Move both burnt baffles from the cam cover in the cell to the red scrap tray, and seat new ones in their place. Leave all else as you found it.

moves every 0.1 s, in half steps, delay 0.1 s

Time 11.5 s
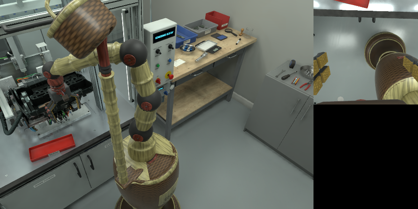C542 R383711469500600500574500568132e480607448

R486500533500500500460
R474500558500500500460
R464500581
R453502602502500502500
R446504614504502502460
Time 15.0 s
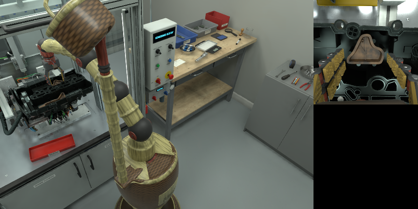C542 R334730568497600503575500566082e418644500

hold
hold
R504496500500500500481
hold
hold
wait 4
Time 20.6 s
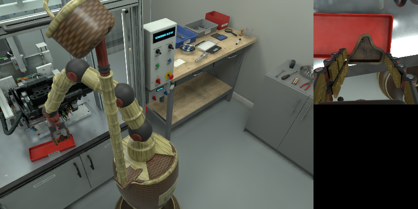C542 R348794494496600507586499551071e413644470

R496514506
R500502502
hold
hold
R502498502
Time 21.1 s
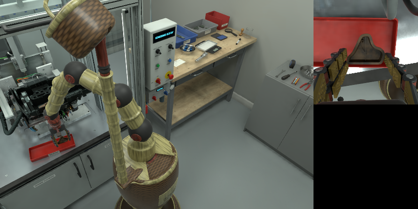C542 R347798495496600507586500551071e412646470

hold
hold
R500496500
hold
hold
hold
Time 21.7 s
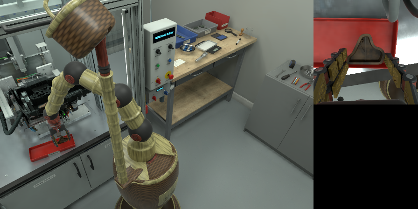C542 R347798495496600507586500551071e411646470

R504504502502502502500
R504512502
R504522500502500502500
R502528502504500502500
R502532502
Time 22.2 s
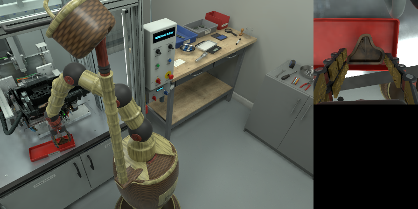C542 R347803495495599509587500550071e409649471

R502532504
R502528502500500502500
R502522502
R500512502
R502506502500500500510
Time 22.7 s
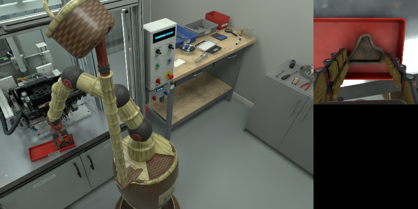C542 R347809496494599510587500550071e407653472

R504506502502500500508
hold
hold
hold
hold
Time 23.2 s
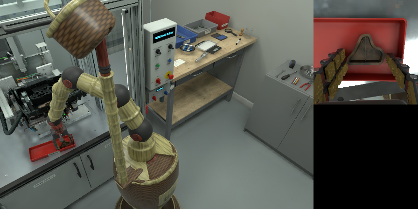C542 R347810496493599510586501550079e406653472

hold
hold
R504492500
R506478498502502498500
R508452493500506498500
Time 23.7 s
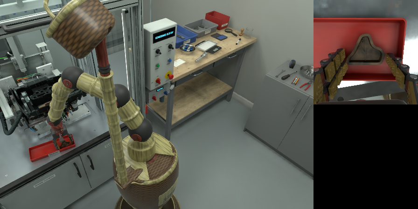C542 R347809496494599510587500550079e407653472

R511426487500512500464
R515398481500522500500
R520382474498532498500
R522368474498538498500
R526364478496542496500
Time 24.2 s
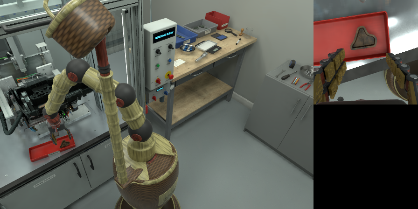C542 R351784491496599510595501531075e420636465

R527360486496544496500
R528360494496544498500
R528360502496544498500
R529358506496544498500
R529358510496544498500
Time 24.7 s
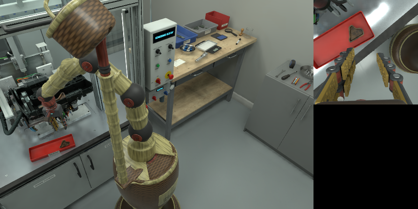C542 R357750489500600508600501493043e441621460

R529360512496544498500
R523366514494544498500
R511376519496544498500
R486404533496544500500
R455436545496544500500
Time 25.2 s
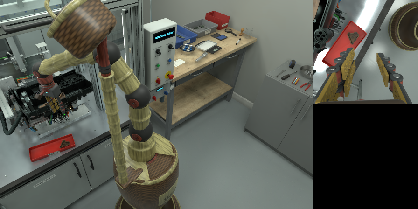C542 R361719494501600504590501456043e453614459

R424472564496544500500
R403496573498544500500
R399508576498540502500
R409508567498536502500
R434504551500526504500
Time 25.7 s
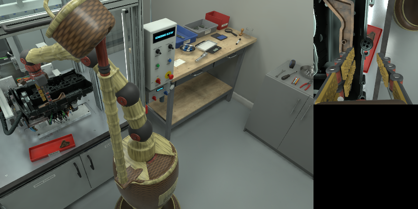C542 R338717511502600500569499427043e431623470

R458502533500518504500
R481498515
hold
hold
hold
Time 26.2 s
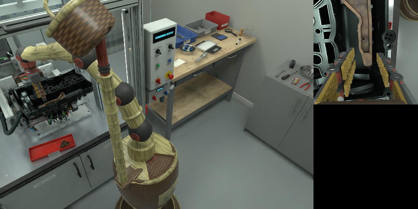C542 R332718515501600500563500422043e426627473

hold
R502504502
R504512502
R504524500500500502500
R504534500
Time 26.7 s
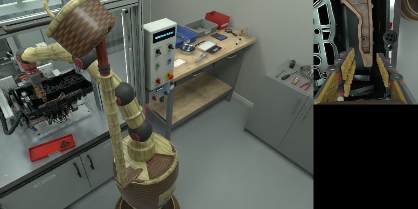C542 R332721515501600500563500422043e426628473

R504540500
R502540500500500502500
R502534500
R504526500
R504516500
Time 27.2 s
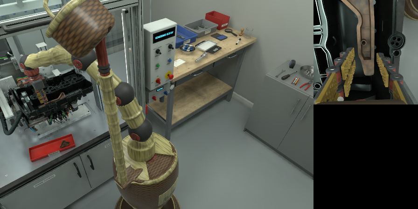C542 R332731515500600500563501422043e424629474

R504508500
R504502500
hold
hold
R502496500500500500481
hold
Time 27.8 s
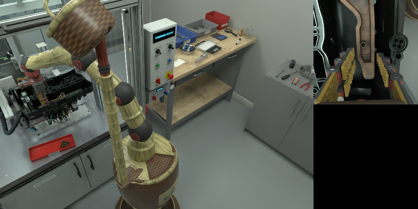C542 R332732515500600500563501422043e424630474

hold
hold
hold
hold
hold
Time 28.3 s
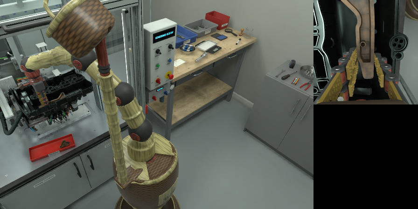C542 R332732515500600500563501422031e424630474

hold
hold
R504492500500500500504
R504486500
R504472500
R504458500
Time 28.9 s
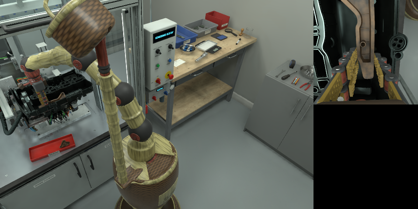C542 R332731515500600500563500422030e424629474

R504444500
R502440500
R502446500
R502460500
R504478500
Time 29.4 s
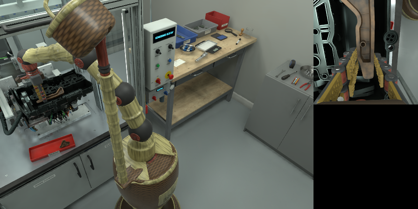C542 R332719515500600501563501422031e427627473

hold
hold
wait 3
R504494500
hold
hold
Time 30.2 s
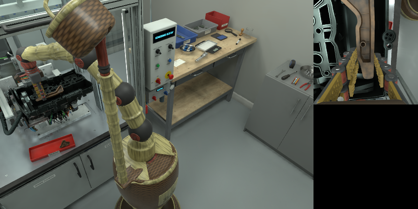C542 R332717515500600500563500422031e427627473

hold
R501496484500502502500
R499494464
R497492432502502502500
R495490406504502502500
